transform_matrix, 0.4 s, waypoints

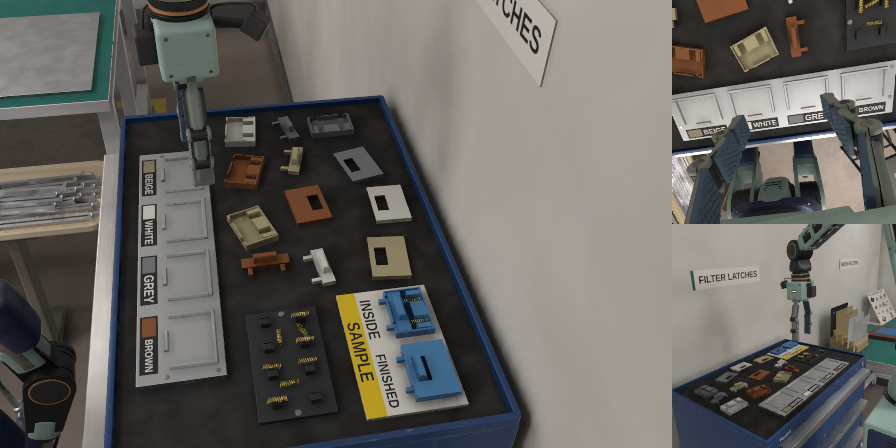R 432 -98 184, -1 0 -100, 11 -99 0, 82. Camera 454 -837 716, 15 73 -67, 98 -18 2
matrix: 0.994 0.110 -0.008 0.432 0.110 -0.994 0.000 -0.098 -0.008 -0.001 -1.000 0.184; gripper: 0.082

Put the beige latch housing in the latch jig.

matrix: 0.954 0.301 0.006 0.495 0.301 -0.954 -0.003 -0.055 0.005 0.005 -1.000 0.050
